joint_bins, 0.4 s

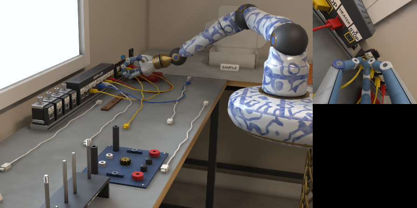R joints 67 81 51 80 -63 -17 55, 725 -315 56, 95 1 -32, 17 -87 46, 3, tips 0 -13 145, 1 0 139, -9 11 145. Torso joints 584. Base. Camera 69 1492 527, 26 -92 -31, -96 -27 2

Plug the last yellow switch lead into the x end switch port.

133 137 140 124 108 138 146 0 128 128 128 128 128 128 128 128 128 128 128 128 128
